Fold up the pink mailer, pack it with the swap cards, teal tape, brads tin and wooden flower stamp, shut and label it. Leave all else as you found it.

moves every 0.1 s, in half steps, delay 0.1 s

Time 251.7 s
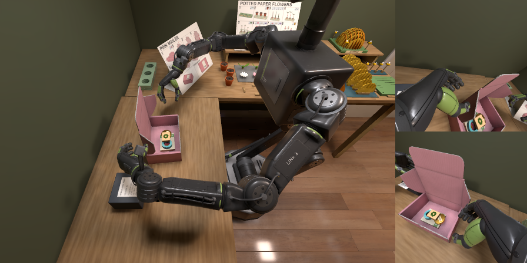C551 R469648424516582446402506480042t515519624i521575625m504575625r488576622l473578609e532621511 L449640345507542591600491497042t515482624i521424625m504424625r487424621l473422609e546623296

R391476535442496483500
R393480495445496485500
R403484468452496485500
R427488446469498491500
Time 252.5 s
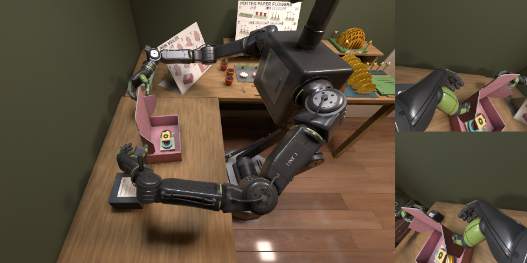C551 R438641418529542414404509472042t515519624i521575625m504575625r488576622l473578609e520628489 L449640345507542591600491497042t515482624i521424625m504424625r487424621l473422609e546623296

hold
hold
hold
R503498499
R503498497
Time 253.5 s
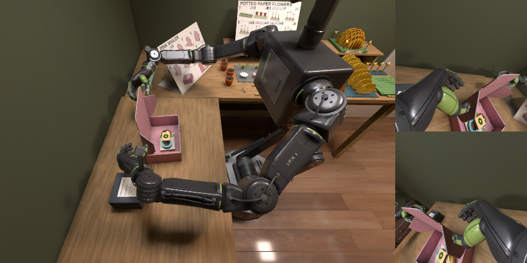C551 R438641417529541414404509472042t515519624i521575625m504575625r488576622l473578609e519629488 L449640345507542591600491497042t515482624i521424625m504424625r487424621l473422609e546623296

R544498465 L525498548
R535496461t500505500i500496500m500496500r500495500l500496500 L517496547t500496500i500504500m500505500r500505500l500504500
R523498458 L508498543
R512498462i500496500m500496500r500495500l500496500 L501498533t501496500i500504500m500505500r500505500l500504500
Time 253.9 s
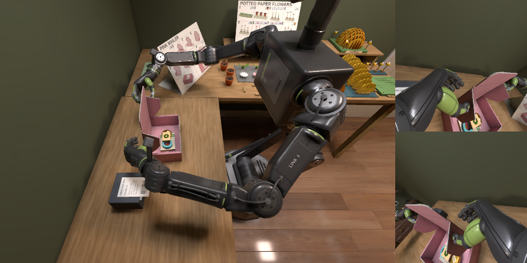C551 R445641411528542414404507473040t514520624i521574625m504575625r488574622l473577609e523632491 L453640353505542591600493497040t514481624i521426625m504426625r487425621l473423609e549626294

R509498474i500499500m499500500l500496500 L502498520t501496500i500504500m500503500r500503500l500504500
R509496484t502506499i500497500m500499500r500497500l500495500 L506496511i500501500m500501500r500505500l500506500
R507496490e496496498 L504498511t502495499i500502499m500501499
R503496488t502505500i500497500m500498500r500497500l500497500e493496495 L499498513t502495499i500503499m500503499r500505500l500505500
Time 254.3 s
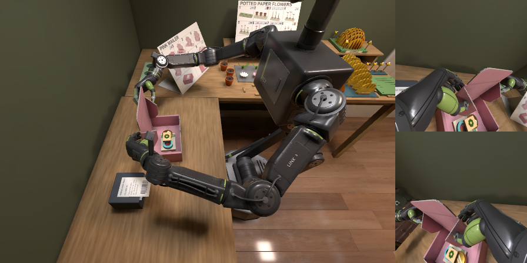C551 R447641405528542414404507472030t514526623i521570625m504571625r488569622l473570609e523632490 L453640358505542591600493497030t513475624i521430625m504431625r487432621l473430609e549626295

R499496487t502504500m500498500r500497500l500498500e493498490 L495498515i500503500
R497498486i500498500m500498500r500497500l500498500e492500488 L495498515r500501500
R497498486t501504500i500497500m500497500r500497500l500497500e492498488 L496498514t501497500r501501500l500501500
R499498488 L495498511i500502500m500501500l500501500
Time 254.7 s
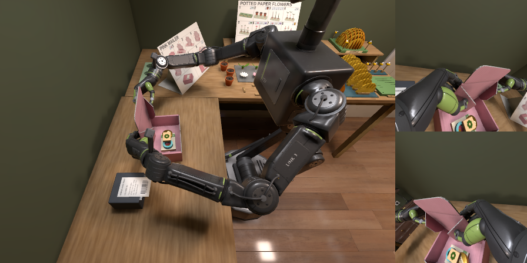C551 R447641403528542414404507472025t514529623i521567625m504569625r488566622l473568609e522632489 L452640360505542591600493497024t514472623i521433625m504433624r487435621l473434609e547626296

R498498490t501505499i500497499m500498499r500498500l500497500 L494496508t501497500
R498498490t502506499i500496499m500497500r500497500l500497500 L494496508m500502500l500502500
R498498490t502507499i500496499m500497500 L495496507t501497500i500502500
R497498492t501506499i500496499 L495498507t501496500m500502500l500502500
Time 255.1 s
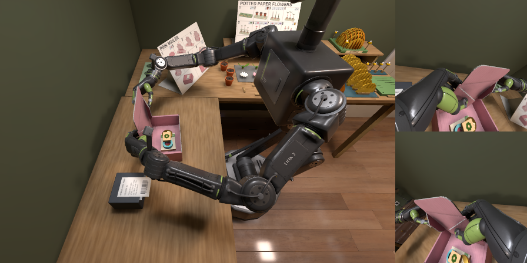C551 R446641401528542414404507472018t514532623i521565625m504566624r488563622l472564609e521631487 L451640362506542591600493497021t514471623i521435625m504435624r488435621l473435609e546626298

Rt501507498i500495499m500497499r500497499l500499500 Lt501495499i500503499m500502500
R502496496t501507498i500494499m500497499l500498500 Lt501494499i500504499m500503500r500501500l500502500
Rt501508498 Lt501493499i500504499
Rt501508498i500494499m500498500 Lt501492498i500504499m500502499
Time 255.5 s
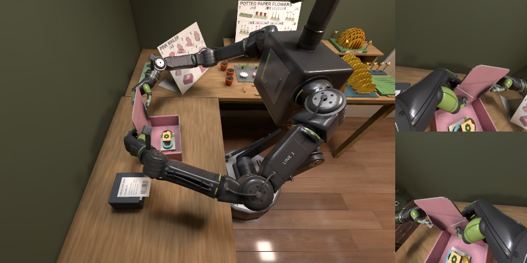C551 R445641400528542414404507472010t515537622i521561624m504562624r488560621l472562609e520631486 L450640363506542591600493497016t514468623i521437624m504437625r488436621l473437609e545626299

Rm500498500r500499500l500499500 Lt501491498i500504499m500503499r500501500l500502500
Rt501506498i500494499m500498500l500498500 Lt501491497i500505499m500504499
Rt501507498m500498500l500498500 Li500505499r500501500
Rm500498500r500499500l500498500 Lt501491498i500506499m500504500r500502500l500502500
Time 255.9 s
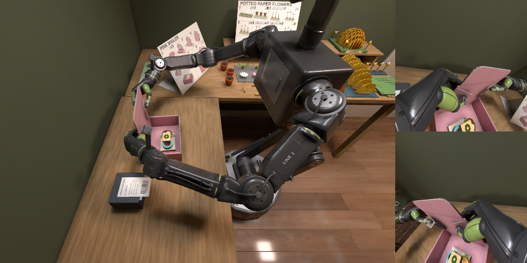C551 R445641400528542414404507472005t515539622i521559624m504560624r488559621l472560609e520631486 L450640363505542591600493497008t515463622i521440624m504440624r488437621l473439609e545626299

Rt501510497i500493498m500497499 Lt501491497m500503499
Rt501513495i499492497m500496499r500498499 Lt500490497i499506498m500504499
Rt501516493i499490496m500496498r500498499 Lt500488496i499508498m500505499r500502499l499502500
hold
R503496503t502517493i500489496m500495498l500498500 L503498497t501486495i500509497m500506498l500502500
Lt501484493i500510496m500507497l500502500
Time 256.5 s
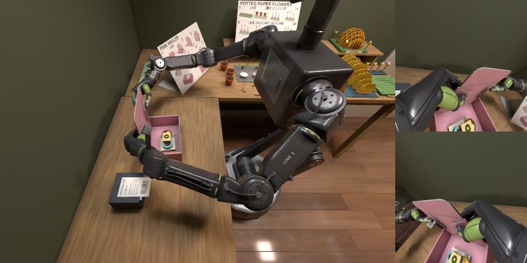C551 R445641400528542414404507472003t515540622i520558624m504559624r488558621l472558609e520631486 L450640363505542591600493497004t515461623i520442625m504442625r488440621l472443609e545626299

Lt501483493i500511496
Rt502520492i499487496m501494498 Lt502482492m501508497
Rt503523490i499486495r500498499 L503498499t502481492i499512496r500501500l500501500
Rt501512496i500493498m500497499r500499500 Lt502479491i499513495m501509496
R502496501t500499500i500500499m499500500r500500501 Lt501478490i499514495m500509496
Rt500498500i500502500m499502500r500502500l500502500 Lt501482493i499511496m500508497l500501500
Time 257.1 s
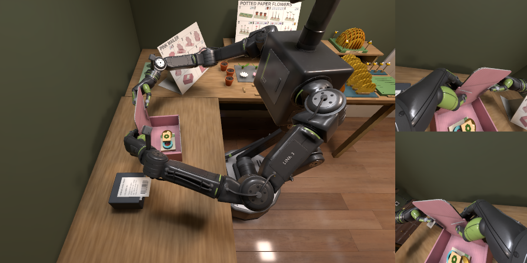C551 R445641400528542414404507472004t515539623i521558625m504559625r487558621l472556609e520631487 L450640363505542591600493497003t515461623i521443625m505443625r488441620l472445609e545626298

Rt500496500i500504500m500504500r500504500l500505500
Ri500503500
hold
Rt501501499
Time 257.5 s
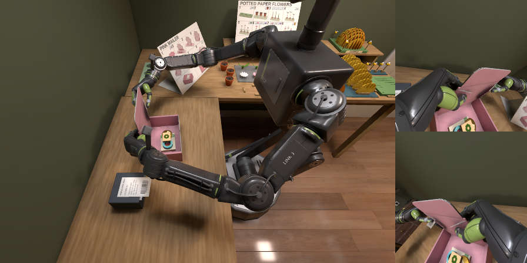C551 R445640400528542414404507472014t514534624i521562625m503562625r487562621l472561609e520631487 L450640362505542591600493498003t515461623i520443625m504443625r488441620l472445610e545626298

Rt501502499
R501498513
R496498540t501503499
R492496568t501488500i500513500m500512500r500510500l499515500
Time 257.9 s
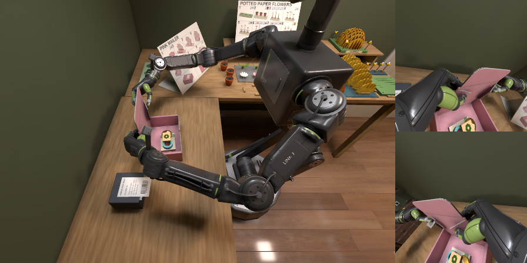C551 R445640402528542414404507472015t514533623i521563625m504563625r487562621l472561609e521631488 L450640362505542591600493498003t515461623i520443625m504443625r488441620l472446610e545626298

R489492589t501483500i500514500m500513500l500513500
R487462584508498501500t500485501i500510500r500510500l500511500 L502498501499502497500
R481418557523498501500t500493501r500507500l501507500 L496498500501500494500
R470384518539496502500 L492498499502500490500
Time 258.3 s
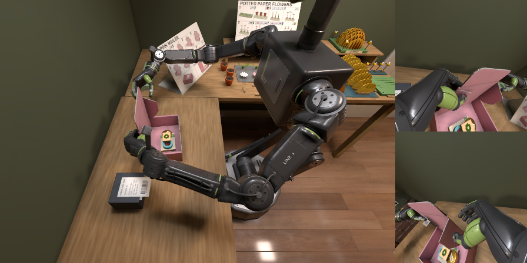C551 R443638417528544415404508472041t515519623i521576625m503575625r487572621l472574610e522629493 L450640363506542591600492497003t515461623i520443625m504443625r488441620l472446610e545626299

R459380484552496501500 L491498496503500488500
R454394460556496503500 L491498496500500489500t501478490i500512495m500509495r500501500l500501499
R457424444551498503500 L493498497500500491500t501475488i500514494m500510495
R459446434545498502500 L495498498501500492500t501477490i499512495m500509496
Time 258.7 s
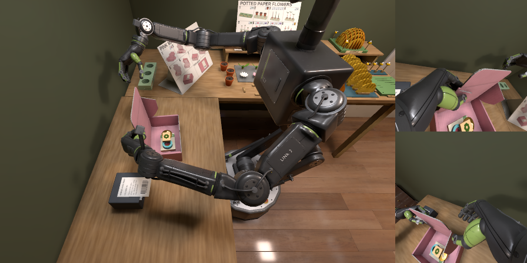C551 R434616417530569434405516473044t515517624i521576625m503576625r487577622l473579610e509605484 L447640363509540591599485497003t515461623i521444625m504443625r488441620l472446609e542624301

R465456421542500508500 L498498499t502474487i499514494m501510495r500501500l501501500
R470460399547506518500 L500498500501500498500t502472486
R481470383546508529500 Lr500502500
R498482370545508537500e522452370 L504500500t502473487m500511495
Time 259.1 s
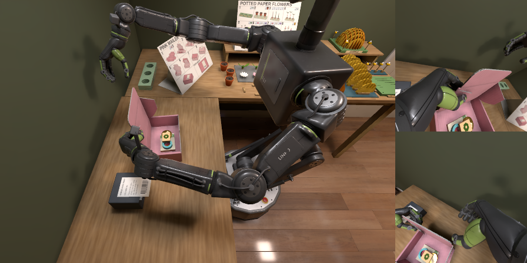C551 R426607401526588461404520480044t515517624i521576625m503576625r487577622l473579610e503583455 L446640362511539591598481497002t514461623i522444625m505443625r488442621l473446609e540623302

R513504370537506536500e526476391 L504502500
R522526374520502529500e522502405 L504504502
R524548395508498517500e520524424 L502506501499500497500
R522568431e509534454 L502508501
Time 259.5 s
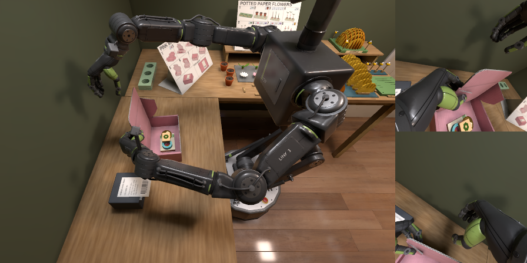C551 R426608374503599485401501487044t515517624i521576625m503576625r487577622l473579610e508577432 L446640362510539591598481497002t515461623i522444625m504443625r488443621l473446609e541623302

R519564467501498498500 L502510501
R519534491503500493500 L504510502
R523506501506500492500
R529496504507498490500 L505510502
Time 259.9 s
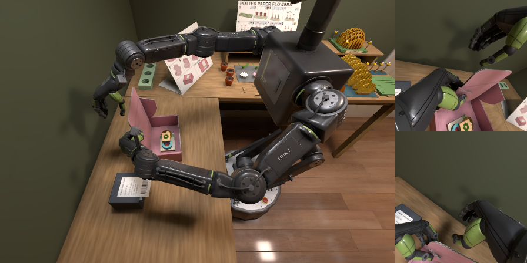C551 R430619364503599487401502487044t515517624i521576625m503576625r487577622l473579610e509582425 L446640362511539592598481497002t515461623i522444625m504444625r488443621l473446609e540623302

R532498507507498488500 L505512502r500502499l499501500
R536496507509500484500
R541500507512500483500
R542508508512498483500
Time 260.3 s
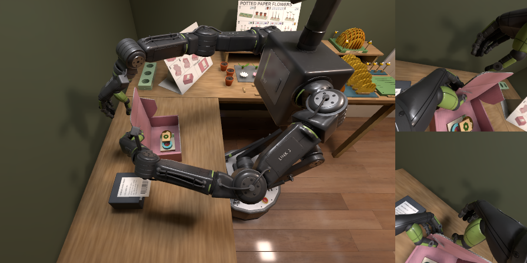C551 R437619365514599494402513486041t515520624i521576625m503576625r487577622l473579610e511580423 L447640362511539592598481497002t515462623i522445624m504444625r488443620l473446609e540624302

R540518509511498485500 L502514501t501471486l499500500
R536526512511500485500t499494501 Lt501470485i498511495
R533532514509500489500
R525538518t498491501 L498516499
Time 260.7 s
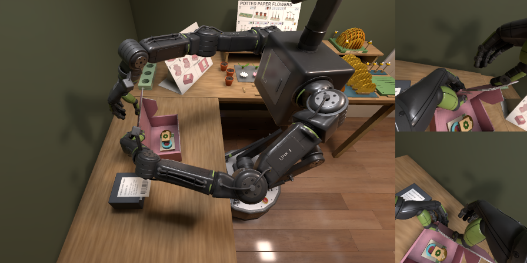C551 R444622366523597501404523487038t516523624i521576625m503576625r487577622l473579610e510581423 L447640362511539592598481496003t515463624i522446624m504445625r488444620l472446609e540624302

R516544522501500498500t498491501 Le502498501
R511544525t496491500e482518547
R510538522t496492500e486510537
R507524514t495494500e492504523
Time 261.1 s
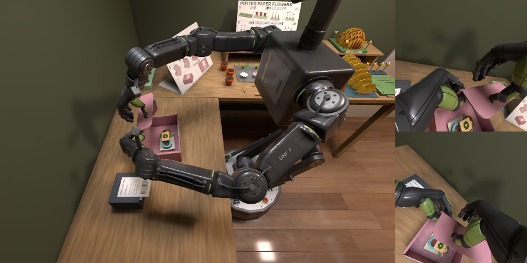C551 R448629370525597503404526488043t517517624i521576625m503576625r487577622l473579610e506585432 L447640362511539592598481496003t515463624i521446624m504445625r488444620l472445609e540623302

Re497500507
Rt497499500
Rt498501500
hold
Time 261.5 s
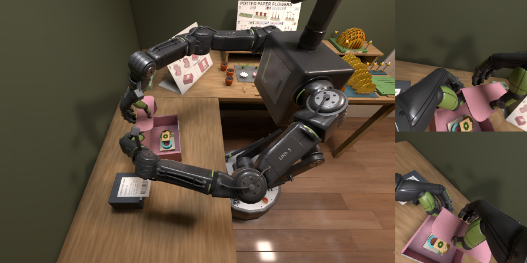C551 R449631371526597503404526488048t513512624i521576625m503576625r487577622l473579610e506585435 L446640362511538592598481496002t515463623i521446624m504445625r488444620l472445609e540623302

R498502504500500500500t500503500
R498506504502500496500t500503500
R499514502502500490500t500504500
R500518500501500487500t500504500
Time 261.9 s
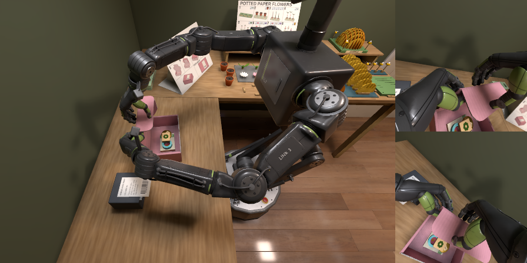C551 R449632371527596504405527488047t514513624i521576625m503576625r487577622l473579610e506585434 L446641362511539592598481497002t515462623i521445624m504445625r488444620l472446609e540623302

R501518498501500487500t500505500 Lt500474488i500509496m500508495r500501500l500501500
R500512500500500491500t501503500 L504512502t500489496i500504498m500504498
Rt502506500i500498500m501499500r500494500l500494500 L504508502t500501500i500499500m500499500r500499500l500499500
Rt503509499i500496500m501498500 L504502502t500503500i499497500m500497500r500497500l500498500
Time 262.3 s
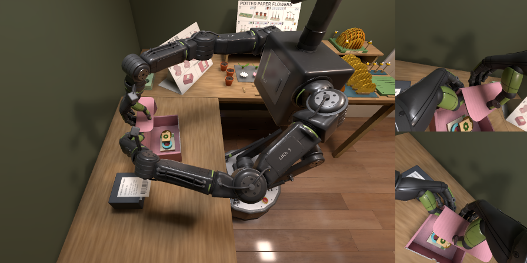C551 R450635371536593505408537488046t512515624i521576625m504576625r487576622l473579610e508586427 L446641362511539592598481497004t515463623i521445624m504444624r488443621l472446610e540623302

Rr500498500l500497500 L504496500t499504500i500495500m500495500r500496500l500496500
Rt503508499r500499500l500497499 L505492483t499514500i500485501m500485500r500487501l500481500
Rt502505500m500499500 L508492458t500528500i500475502m500481501r500475501l499472500
Rt502504500i500499500 L513496436t500528499i500479501l500478500
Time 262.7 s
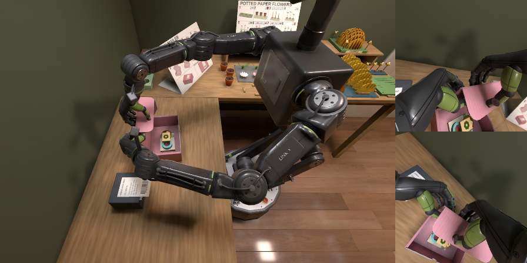C551 R450635371536593505408537488042t514517624i521574625m504575625r487573622l473572609e508586427 L447641359511539591598480497027t515475624i521433625m504433625r488433621l472433610e542622300

Rt501503500l500499500 L519498426t500515500m500487501r500488500l501489499
L543506436488498503500t500501500m500492500r500496500l501495499
L569514456473494506500t500495501e571486428
Rt502503500i500502500m500502500r500505500l500508500 L589524476464492508500
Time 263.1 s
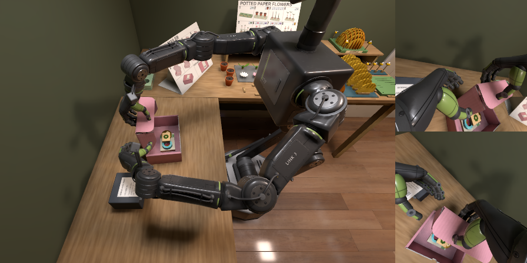C551 R450635370536593505408537488042t514516624i521573625m504574625r487572622l472571609e508586427 L451641346510542590598481498062t515495624i521417625m504418626r488416622l473415609e547622294

R503502503 L596530490459490508500t500498500
Rt502502500 L586538514457492508500
Rt502501500i500501500m500501500 L568546539457492508500
Rt502502500i500501500 L538550558462492507500
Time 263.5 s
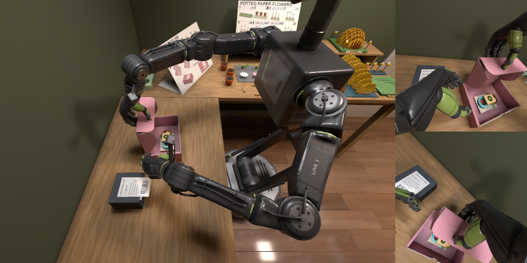C551 R450635370536593505408537488044t513516624i521575625m504576625r487577622l472579609e508586428 L470649342501567574599488510059t515491624i521417625m504416625r488416622l473414609e565616279

L511552566464492506500
Rt502504500 L498546549473494506500
L499536523
Rt502505500 L500526504495500502500
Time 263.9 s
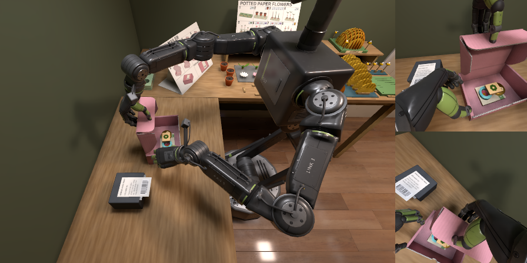C551 R450635371536593505408537488047t514514624i521576625m504576625r487577622l472579609e508586427 L474661353493583556598496518059t515491624i521417625m504416625r488416622l473413609e562619282

Rt502506500 L502522501
L501522503
L501522503
Rt503505499 L503524503i500499500
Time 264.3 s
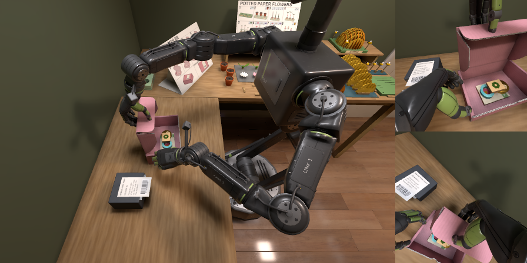C551 R450635370536593505408537488045t514516625i521576625m504576625r487577622l472579609e508586427 L474666353492584554598498518060t516492624i521417625m504416625r488416622l473413609e562622283

R497504501500502500500t503505499 Lt498498500
R497504501 L504522506i499498500
Lt497497500
Rt504504500 Lt496497500
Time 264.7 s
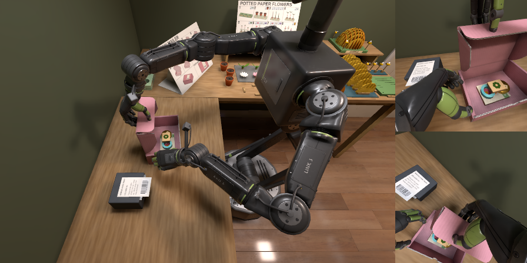C551 R450635370537593505408537488044t514517624i521576625m504576625r487577622l472579609e508586426 L474666353492584554598498518060t517492624i522417625m504416625r488416622l473413609e562622283

R511510505495502502500 Lt496496500
R528522506489504504500 Li499497500
R537530510484506506500 Lt495496501
R539530511481506509500 Lt495495501i499497501
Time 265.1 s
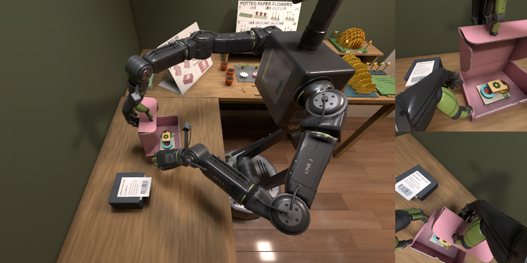C551 R453636371535594501407535488043t515518624i521576625m504576625r487577622l472579609e506588434 L474666353492583555598498518060t517492624i521417625m504416625r488416622l473413609e562622283

R542528510481506518500
R544526508483504530500 Lt495495500
R546528509484502537500 Lt497498500i500499500
R544530508483500538500t502504500 L504524506t498495500i500502500m500502500
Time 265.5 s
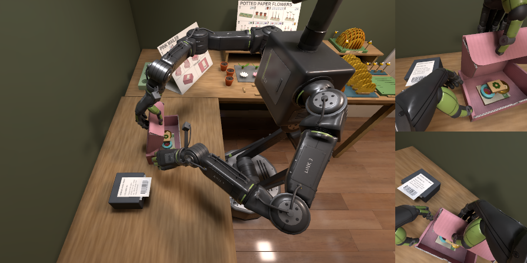C551 R461641372522597488403520488044t516518624i521576625m504577625r487577622l472579609e503593453 L474666353492583554598498518060t517491625i521417626m504416625r488416622l473413609e562622283

R531524505486500527500 Lt499491499i500505499m500503499
R512514503 Lt499489499i500506499
R502508501t501504501m499499501 Lt499490499i500505500m500501500
Lt498492500i500503501m500499501
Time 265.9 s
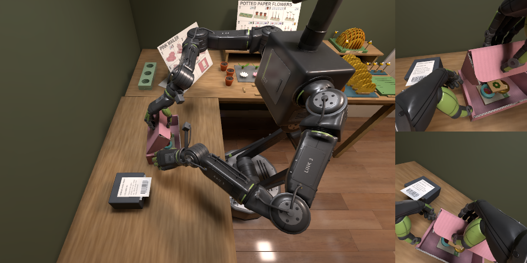C551 R467644373502598480401500488044t516517624i521576625m504577625r487577622l472579609e503597462 L474666353492584554598498518058t517491624i521418625m504419624r488416622l473413609e562622283

Rt501504500 Lt498494500i499501501
Lt498496500i499500500m500499500
R501510503499500506500 Lt498498500m500499500
R515520505502500520500 Li499499500
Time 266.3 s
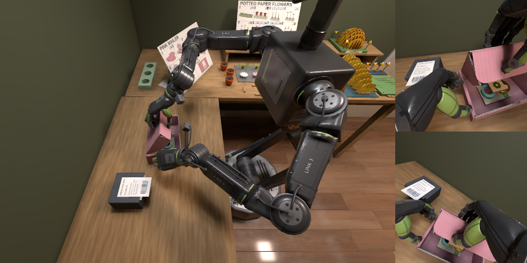C551 R467644373502598480401500488044t515517625i521576625m503577626r487577622l472579609e503597462 L474666353492584554598498518056t517489624i522418625m504418625r488416622l473413609e562622283

R528530506505500533500 Lt498499500
R533534506509502539500e500514485
R531536505512504542500t501505499m501499499
R527538503516506544500 Lt498500500m500499500
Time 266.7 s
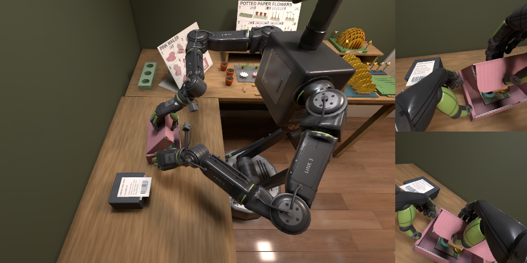C551 R471648373482597484403480488045t516517625i521576625m503577626r487577622l472579609e503599461 L474666353492584554598498518057t517489624i521418625m504417625r488416622l473413609e562622283

R522536501516508538500
R511522500510504522500t499504499
Rt499504500
R496504505501500503500
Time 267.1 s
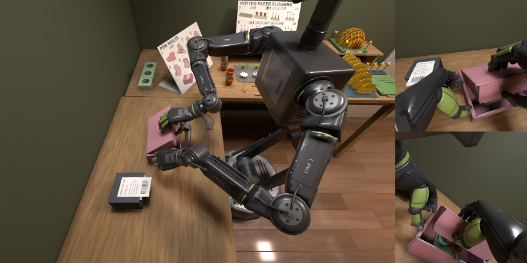C551 R476654373459591494410458488044t516518624i521577625m504577625r487577622l472579609e503603453 L474666353492583554598498518057t517490624i521418625m504416625r488416622l473413609e562622283

Li500498500
hold
R497506503499500502500
R500516504498500510500t499504500i500499500
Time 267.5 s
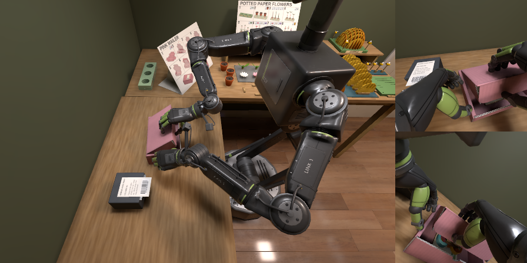C551 R476654373458590495410457488044t516517624i521577625m504577625r487577622l472579609e503603453 L474666353492584554598498518057t517490624i522418625m504416625r488416622l473413609e562622283

R502526505498500519500m499499500
R505532504499500523500e505524483
R505528502497500516500e505518485
R501518503500500491500m500499500e501502498
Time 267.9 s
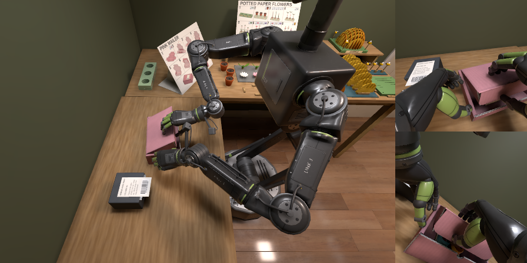C551 R476658374448585494416448489044t514517625i521576625m504576625r487577622l472579609e504607451 L474666353491584554598499518058t517489624i522417625m504416625r488416622l473413609e562622283

R501510503503500469500t501501499i500502500m500502500r500503500l500503500
R503504503504500465500i500503500m501503500
R507500503503500469500t501499499i500505500m501505500r500504500l500504500
R509500504502500475500
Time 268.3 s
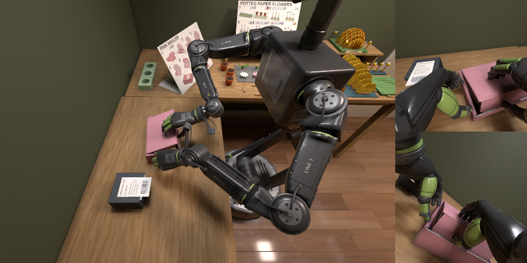C551 R478660374460592495409460488049t515515624i521579625m504579625r487579622l472581609e504606452 L474666353491583554598499518058t517489624i522417625m504416625r488416622l473413609e562622283

R511502505503500479500t500494500i499505500m500504500r500504500l501502500 L505514504
R512502503502500481500i499504500m500503500l500502500 L505492498
R510502502501500483500l500502500 L506468487494500499500t498495500i499505500m500504500r500509500l500510500
R507506503501500487500t500498501m500499501l500502500 L501438468480500515500t500484499i499512499m500507499
